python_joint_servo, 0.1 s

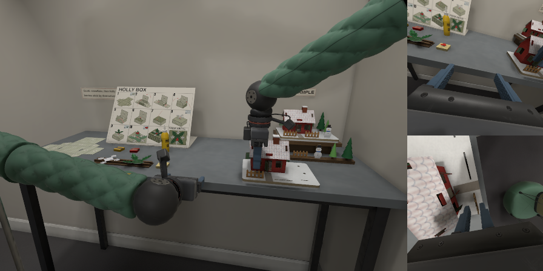R joints 62 67 -99 105 67 -60 135, 618 -454 63, 0 0 -100, -100 -1 0, 22. L joints 30 4 -97 91 -46 -93 98, 518 -248 37, 97 1 -26, 1 -100 0, 92. Torso joints 930. Base. Camera -32 -415 334, 94 19 -28, 20 -98 0
right.servo_j([1.074, 1.167, -1.719, 1.833, 1.174, -1.051, 2.350])
right.gripper.move(0.022)
left.servo_j([0.515, 0.074, -1.700, 1.581, -0.803, -1.627, 1.715])
left.gripper.move(0.092)
torso.move(0.930)
base.move(0.000, 0.000, 0.000)

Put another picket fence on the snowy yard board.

right.servo_j([1.134, 1.205, -1.694, 1.862, 1.234, -1.115, 2.307])
left.servo_j([0.516, 0.075, -1.699, 1.583, -0.802, -1.629, 1.713])
torso.move(0.929)
